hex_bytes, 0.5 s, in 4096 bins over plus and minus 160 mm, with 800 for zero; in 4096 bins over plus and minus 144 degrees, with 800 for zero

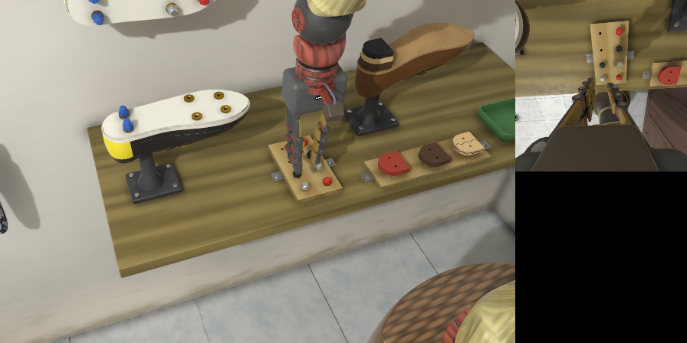R 93 684 691, -1 100 0, 95 1 32, 26. Camera 787, 1 72 69, 100 -1 0

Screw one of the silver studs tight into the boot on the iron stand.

7F083097E8008017F7CD2
